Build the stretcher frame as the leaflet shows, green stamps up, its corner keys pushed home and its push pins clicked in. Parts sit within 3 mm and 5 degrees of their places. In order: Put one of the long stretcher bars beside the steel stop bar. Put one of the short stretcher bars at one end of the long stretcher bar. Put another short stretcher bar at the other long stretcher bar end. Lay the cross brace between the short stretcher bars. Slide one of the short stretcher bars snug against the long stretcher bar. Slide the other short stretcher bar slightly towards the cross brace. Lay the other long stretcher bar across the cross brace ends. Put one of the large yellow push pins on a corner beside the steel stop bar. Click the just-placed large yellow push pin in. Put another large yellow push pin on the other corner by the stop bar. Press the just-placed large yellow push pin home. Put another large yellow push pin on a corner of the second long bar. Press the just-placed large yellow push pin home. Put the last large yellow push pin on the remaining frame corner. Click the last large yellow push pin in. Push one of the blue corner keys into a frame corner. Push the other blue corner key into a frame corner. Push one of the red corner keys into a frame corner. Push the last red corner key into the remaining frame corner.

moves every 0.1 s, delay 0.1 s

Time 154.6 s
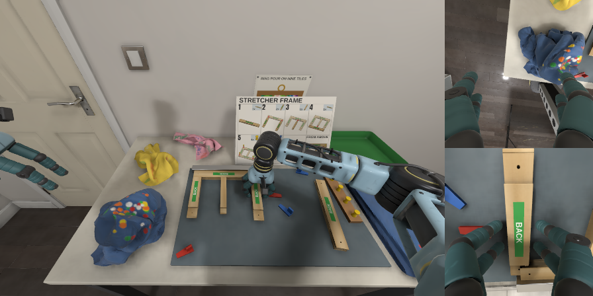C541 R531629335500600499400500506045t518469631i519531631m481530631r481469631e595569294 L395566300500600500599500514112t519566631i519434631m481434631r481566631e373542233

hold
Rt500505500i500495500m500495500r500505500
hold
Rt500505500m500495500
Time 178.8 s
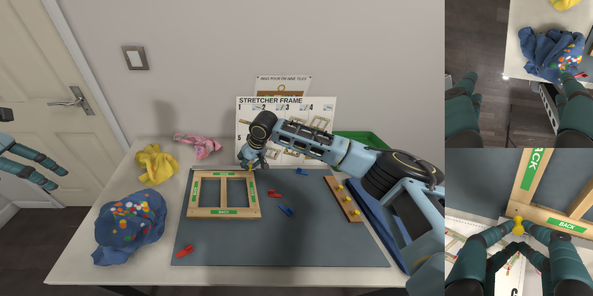C541 R525618360493597523405500468004t518489631i519510631m481504630r481493630e589564299 L395566300500600500599500514112t519566631i519434631m481434631r481566631e373542233

Rt500503499i500494497m500496498r500504498
hold
hold
R502503499500500501500
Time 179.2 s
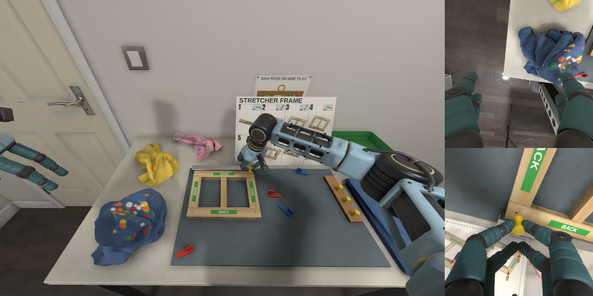C541 R525620360493597523405501468005t518488631i519510631m481505631r481492630e589565299 L395566300500600500599500514112t519566631i519434631m481434631r481566631e373542233

R503506499
R503508499
R502507499
R501506499
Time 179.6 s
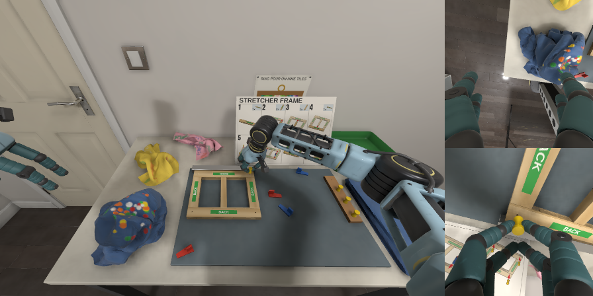C541 R526622360492597523405500468006t518488631i519510631m481505630r481492630e589565299 L395566300500600500599500514112t519566631i519434631m481434631r481566631e373542233

R501505499
hold
Rt500505498i500492497m500494497r500506497
Rt500506498i500491497m500492497r500508497
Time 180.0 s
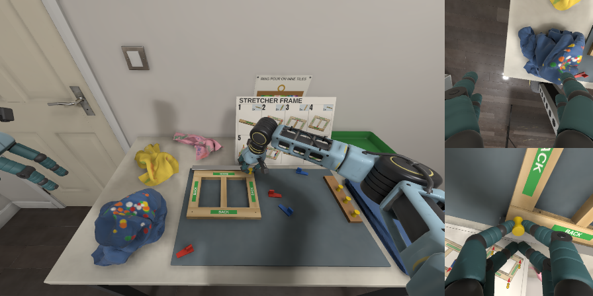C541 R526623360492597523405500468005t518488631i519510631m481505630r481492630e589566299 L395566300500600500599500514112t519566631i519434631m481434631r481566631e373542233

Ri500490496m500491496r500509496
Rt500507498i500488496m500490496r500510496
Rt500508497i500487495m500489495r500511495
R501503500t500514494i500479490m500481489r500520490
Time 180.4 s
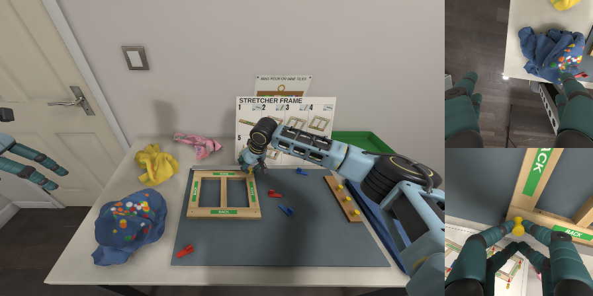C541 R526623360492597523405500468004t518489631i519510631m481504631r481493630e589566299 L395566300500600500599500514112t519566631i519434631m481434631r481566631e373542233

R500504500t500521489i500469481m500471480r500529481
R500506500t500522488i500468479m500470478r500530479
R501506499
R501506499t500511495i500482491m500484490r500516491
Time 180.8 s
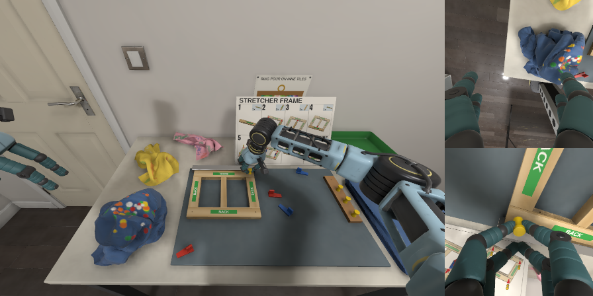C541 R526623361492597523405500468002t518490630i519509631m481504630r481494630e589566299 L395566300500600500599500514112t519566631i519434631m481434631r481566631e373542234

R501504499t500499501i500499500m500501500r500500501
R501503500t500497501i500502500m500502500r500498500
R501501500t500495501i500504500m500504500r500496500
Rt500492500i500507500m500511500r500491500
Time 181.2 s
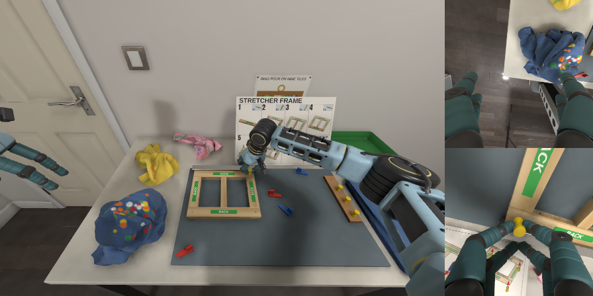C541 R526624361492597522405500468007t518488630i519512631m481506631r481492631e589567299 L395566300500600500599500514112t519566631i519434631m481434631r481566631e373542234

R501499499t501491500i500507500
R501496499t501495500m500508500r500493500
R501491499t500500501i500502500m500504500
R501485499r500498500
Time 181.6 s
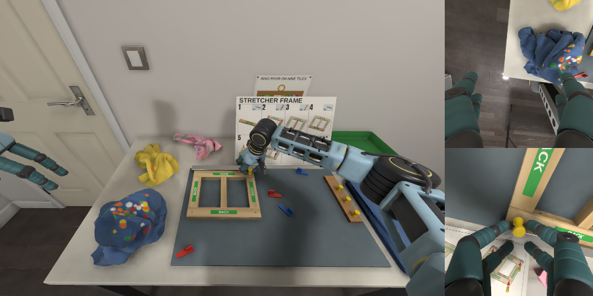C541 R526624360492597523405500468022t519480631i519518631m481516631r481484631e589567298 L395566300500600500599500514112t519566631i519434631m481434631r481566631e373542233

R502479499t500502500
R502479498t500505500i500495500m500496500r500504500
R502484498t500505500
R501491499t500505500i500495500m500496500r500504500
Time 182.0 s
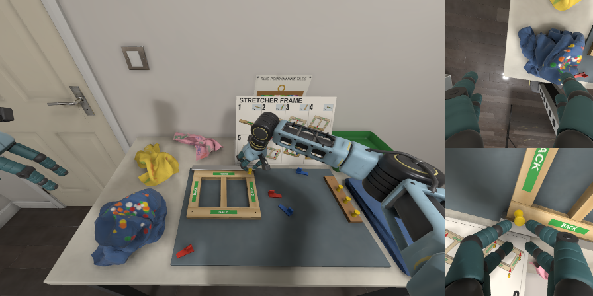C541 R526618360492597523405500468016t518484631i519516631m481516631r481484631e590565299 L395566300500600500599500514112t519566631i519434631m481434631r481566631e373542233

Rt500505500i500495500m500496500r500504500
Rt500505500i500495500m500496500r500504500
Rt500505500i500495500m500496500r500504500
Rt500505500i500495500m500496500r500504500
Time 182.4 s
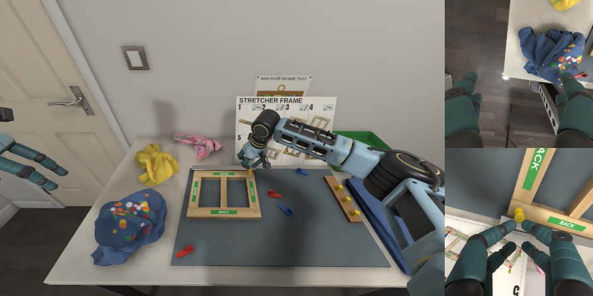C541 R526616360492597523405500468004t518490631i519511631m481511631r481489631e590564299 L395566300500600500599500514112t519566631i519434631m481434631r481566631e373542233

Rt500505500i500495500m500496500r500504500
Ri500496500m500496500r500504500
Rm500496500r500504500
Rt500504498i500495498m500497499r500503499
Rt500505498i500492497m500495498r500505498
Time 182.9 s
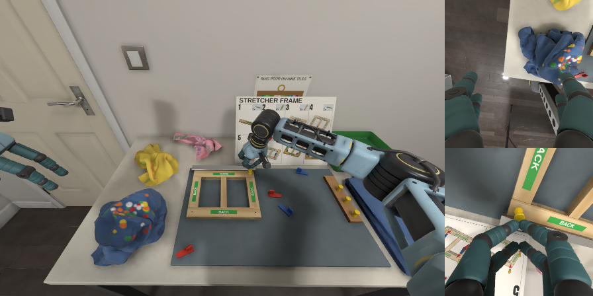C541 R526616360492597523405500468000t518494631i519507632m481506631r481493631e590564299 L395566300500600500599500514112t519566631i519434631m481434631r481566631e373542233

Rt500505498
hold
Ri500493497
Ri500494497
Rt500504498
R502500499r500504498
R502502499
R501505499i500494497
R501509499t500503498
R500511500i500495497
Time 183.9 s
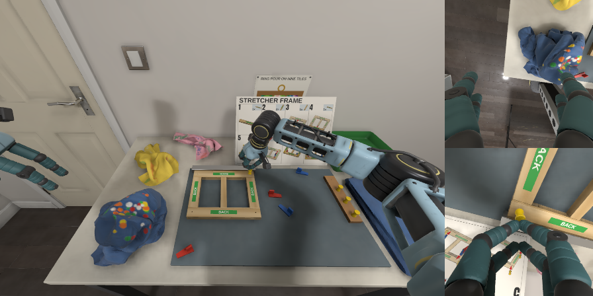C541 R526617360492597523405500468000t518495631i519507631m481506631r481493631e590564299 L395566300500600500599500514112t519566631i519434631m481434631r481566631e373542233

R501514500i500495498
R502516502
R503515502t500510495i500485493m500485492r500514493
Rt500524484i500463472m500464472r500535473
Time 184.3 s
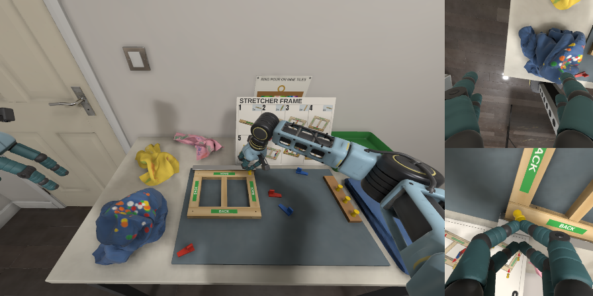C541 R526619361492597522405499468000t518496630i519508630m481506631r481494631e590565300 L395566300500600500599500514112t519566631i519434631m481434631r481566631e373542235

R504513502501499500500t500530477i500454458m500457459r500543459
Rt500527481i500458465m500461465r500539466
Rt500524484i500462471m500465471r500535471
R505512502501500499500t501521488i500465477m500469477r500531477
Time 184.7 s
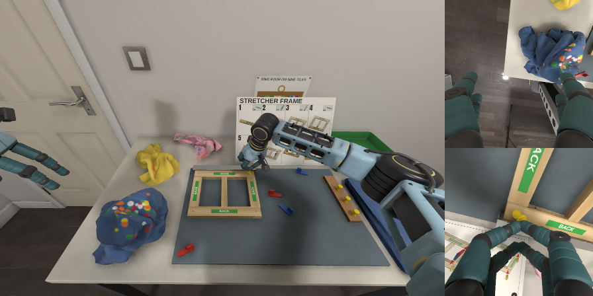C541 R526619361491597522405498467000t518498629i519507629m481504630r481495630e590566300 L395566300500600500599500514112t519566631i519434631m481434631r481566631e373542235

R505508502t501518491i500469482m500473482r500527482
R505502501t500514494i500474487m500478487r500522487
R505497501t500514493
R504492501t500515492i500472485m500477486r500523486
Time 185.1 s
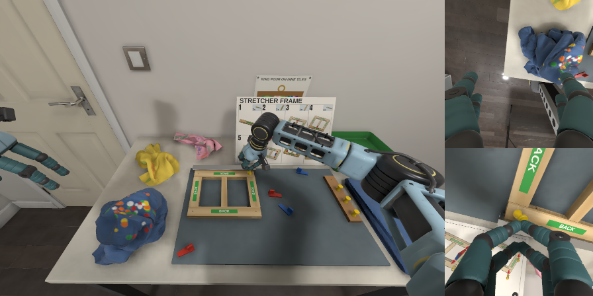C541 R526619361491597522405499468000t518497630i519508630m481505630r481495630e590565300 L395566300500600500599500514112t519566631i519434631m481434631r481566631e373542235

R508491499t500513493i500475487m500480488r500520488e506493498
R515492496501501500500t500501497i500490494m500493495r500507495e512494494
R529494492501503500500t500488500i500507499m500509500r500491500e521495488
R544497488500505500500t500484501i500513500m500515501r500486501e531494480
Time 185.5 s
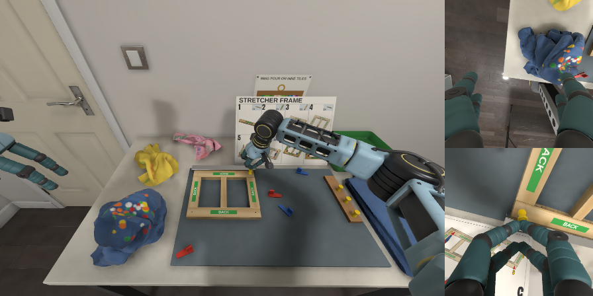C541 R529616360492597523405499468000t518495630i519506631m481506630r481494630e591564298 L395566300500600500599500514112t519566631i519434631m481434631r481566631e373542233

R557499486500507500500
R564500485500508500500i500509501
R567500484500508500500
R568500484500508500500r500498500
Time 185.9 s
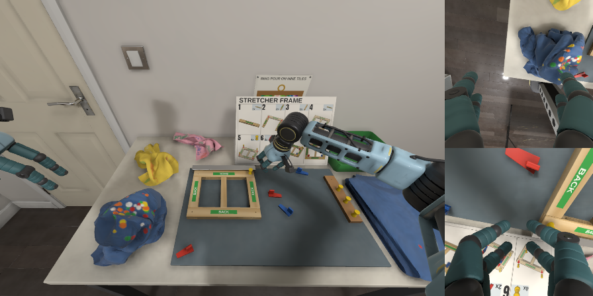C541 R548616356493597524403499476022t518480631i519519631m481519631r481481631e603562289 L395566300500600500599500514112t519566631i519434631m481434631r481566631e373542233

R569500484500508500500
R569500484499508499500
R569500484499508499500
R568500484499508499500
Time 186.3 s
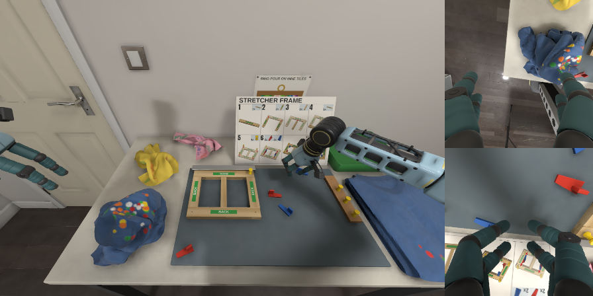C541 R570616351495597524401499485023t518480631i519520631m481520631r481480631e615559276 L395566300500600500599500514112t519566631i519434631m481434631r481566631e373542233

R568499484500508500500
R568499484500508500500
R566499484500507500500
R562500485500507499500
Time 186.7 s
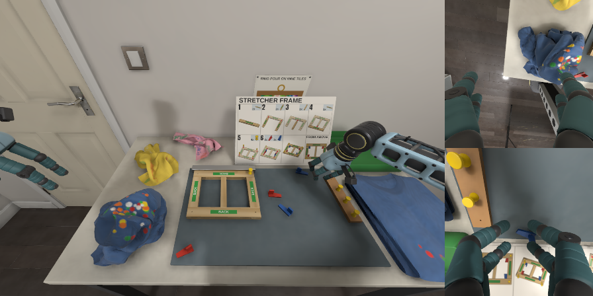C541 R593616346497597524400499494023t518480631i519520631m481520631r481480631e621555262 L395566300500600500599500514112t519566631i519434631m481434631r481566631e372542233

R550503488500506499500
R535506492
R520507495
hold
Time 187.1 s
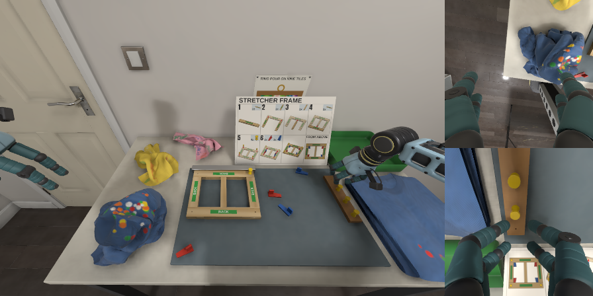C541 R609617342499597524400499500023t518480631i519520631m481520631r481480631e624552255 L395566300500600500599500514112t519566631i519434631m481434631r481566631e372542234

R503502498500501500500
hold
hold
hold
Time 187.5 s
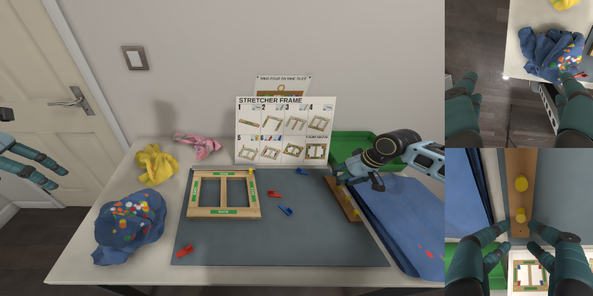C541 R611618342499597524400499501023t518480631i519520631m481520631r481480631e624552254 L395566300500600500599500514112t519566631i519434631m481434631r481566631e372542234

hold
hold
R498499500
hold
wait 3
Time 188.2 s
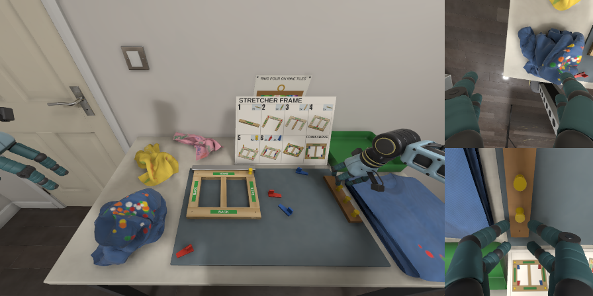C541 R610618342499597524400499501023t518480631i519520631m481520631r481480631e624552254 L395566300500600500599500514112t519566631i519434631m481434631r481566631e372542234

R496495500t500505500i500495500m500494500r500505500
R490491501500499500500
R474490505500497500500t500505500i500495500m500494500r500505500
R459493508500495500500t500505500i500495500m500494500r500505500
R445497511500493500500t500505500i500495500m500494500r500505500
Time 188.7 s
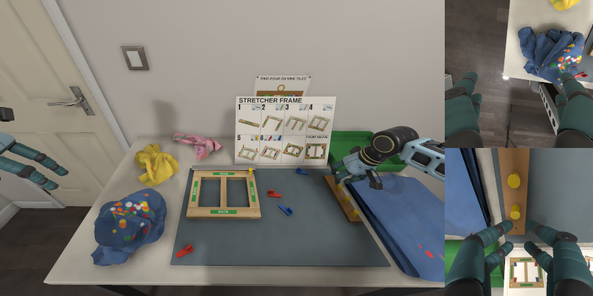C541 R607616343499597524400499500014t518485631i519516631m481515631r481484631e623552255 L395566300500600500599500514112t519566631i519434631m481434631r481566631e372542234

R438499513500493500500t500505500i500495500m500494500r500505500
R434499514500492500500t500505500i500495500m500494500r500505500e487510536
R433499514500492500500t500505500i500495500m500494500r500505500
R432498514501492500500t500505500i500495500r500505500
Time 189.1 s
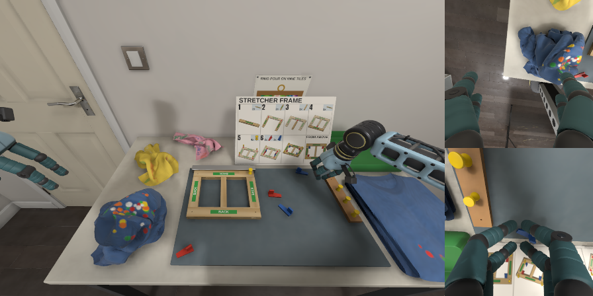C541 R588616347497597524400499492003t518491631i519510631m481508631r481490631e621556264 L395566300500600500599500514112t519566631i519434631m481434631r481566631e373542234

R432499513501492500500t500501499i500499499m500498499r500501499
R432499513500492500500t500512494i500482491m500481490r500518491
R432499514500492501500t500518490i500473484m500473483r500527484
R432499514500492501500t500521488i500469479m500469478r500531479
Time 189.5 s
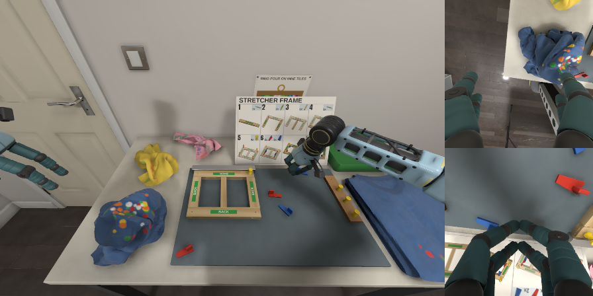C541 R565615352496597523402500483000t518495630i519507631m481505631r481493631e613559278 L395566300500600500599500514112t519566631i519434631m481434631r481566631e373542233

R433499514501492501500t500514492i500478487m500478486r500522487
R434499513501492501500t500507496i500487493m500487492r500512493
R437500512501493500500t500500499i500497499m500497498r500503499e458504533
R448500510501494500500i500498498m500497498r500502498
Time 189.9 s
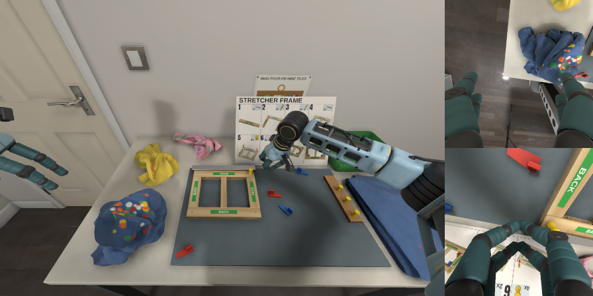C541 R542615357493597523404499474000t518495630i519506631m481504631r481494630e601563291 L395566300500600500599500514112t519566631i519434631m481434631r481566631e373542233

R461499507501496500500m500497498
R478499504500497501500r500503498
R490499501t500501500i500497499
hold
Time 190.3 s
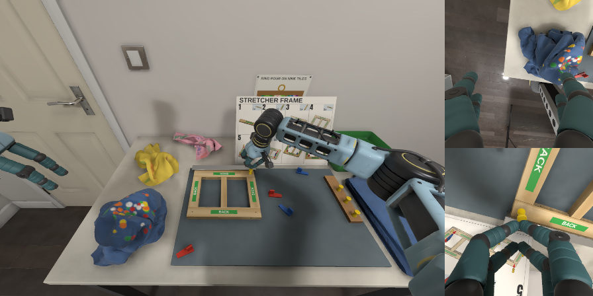C541 R528615360492597522405500468000t518494630i519507630m481505631r481492630e591563298 L395566300500600500599500514112t519566631i519434631m481434631r481566631e373542233

hold
hold
Rt500502499
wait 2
R502499499
Rr500503499
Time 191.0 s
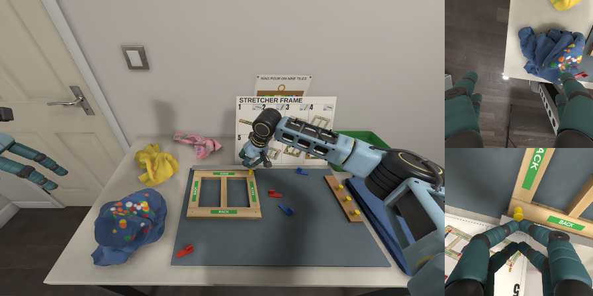C541 R527615360491597522405499467000t518494630i519507630m481505630r481492630e590563299 L395566300500600500599500514112t519566631i519434631m481434631r481566631e373542233

hold
hold
R501505499
R501509499501501499500
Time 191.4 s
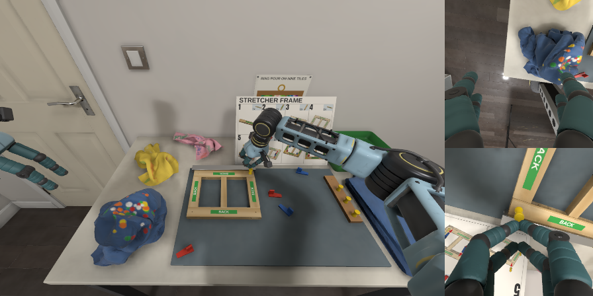C541 R527615360491597522405499467000t518494630i519507630m481505630r481492630e590563298 L395566300500600500599500514112t519566631i519434631m481434631r481566631e373542233

R501510499
R501508500
R501507501500500500500
R502508501t500505498i500493497m500493497r500507497
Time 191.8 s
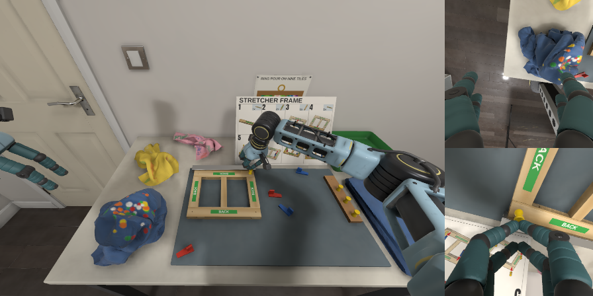C541 R527618361492597523405500468000t518494630i519507630m481505630r481492630e590564299 L395566300500600500599500514112t519566631i519434631m481434631r481566631e373542234

R502508501m500492496
Rr500508497
Rt500506498i500492498m500491496r500508497
Rt500507498i500492498m500490496r500510496
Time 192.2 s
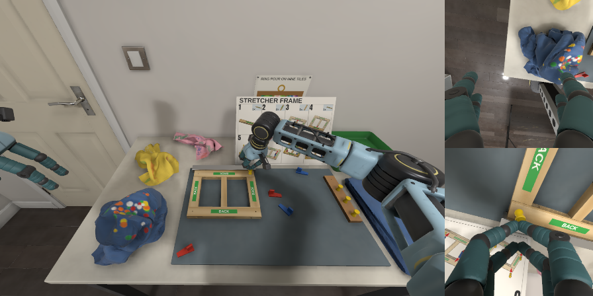C541 R527618361492597522405500468000t518494630i519505629m481505630r481493630e590565299 L395566300500600500599500514112t519566631i519434631m481434631r481566631e373542234

Rt500508497i500490497m500489495r500511495
Rt500509496i500489496m500487494r500513494
R503507501t500510496i500487495m500486493r500514494
R504508502t500511495i500486494m500484492r500516493
R505509503i500485493r500517492
R504511503t500512495i500484493m500482491r500518492
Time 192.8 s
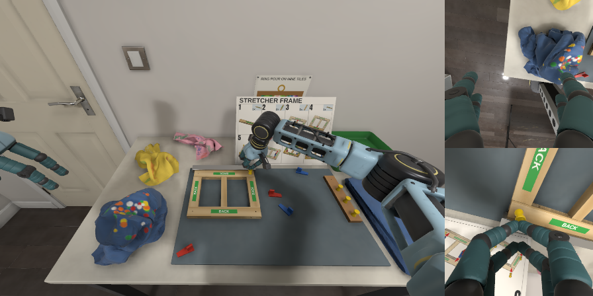C541 R527618362492597522405499468000t518495631i519505629m481504630r481493630e590565300 L395566300500600500599500514112t519566631i519434631m481434631r481566631e373542234

R504511502t500513494i500483493m500481490r500519491
R503511501t500514493i500482492m500480488r500520489
Ri500481491m500478487r500521488
Rt500516492m500477486r500522487
